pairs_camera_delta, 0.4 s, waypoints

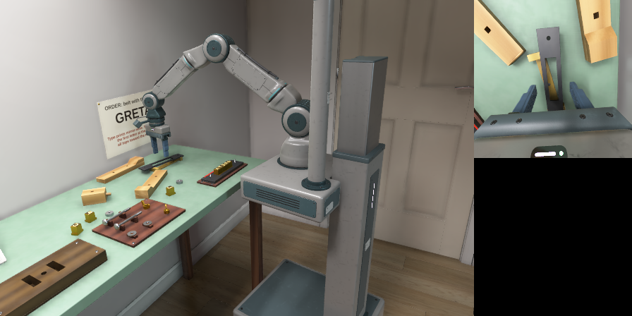R -324 -24 1467, 5 93 36, -75 -20 63, 62. Base. Camera 545, -4 -93 -35

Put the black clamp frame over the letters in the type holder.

position x=+1 y=+32 z=+12 | base forward=+0 left=+0 turn_left=+0.0
